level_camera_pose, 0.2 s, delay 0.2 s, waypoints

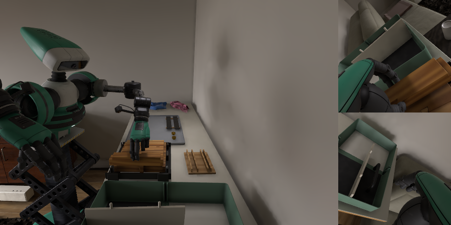R -296 270 419, -1 100 0, 98 1 -19, 96, tips 15 -12 123, 21 106 124, 4 106 125, -13 107 122, -28 104 102. L -132 419 748, -1 100 -1, 0 1 100, 33, tips 15 -23 124, 24 -71 126, 6 -71 125, -10 -42 56, -22 -42 51. Base. Camera 566, 0 30 95, 100 0 0
R426567355499600500598501481096t500500500i500500500m500500500r500500500l500500500 L467605437499600499500501600033t500500500i500500500m500500500r500500500l500500500 B500500500

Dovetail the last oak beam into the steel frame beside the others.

R426567355500600500598500482096 L469605435500600499499501600019t502481495i499511498m500508497l501501501
